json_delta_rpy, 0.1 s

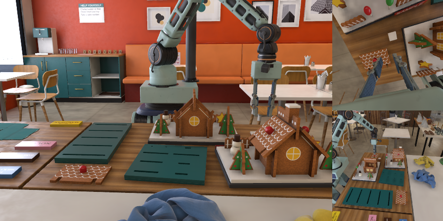R 359 393 114, -1 0 -100, -3 -100 0, 38. Base. Camera 1453 90 382, -97 -5 -24, -5 100 -1

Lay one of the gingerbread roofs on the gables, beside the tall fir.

{"arm": {"position": {"x": -6.0, "y": 16.6, "z": -11.5}, "rotation": {"roll": 0.0, "pitch": 0.0, "yaw": -0.3}}}
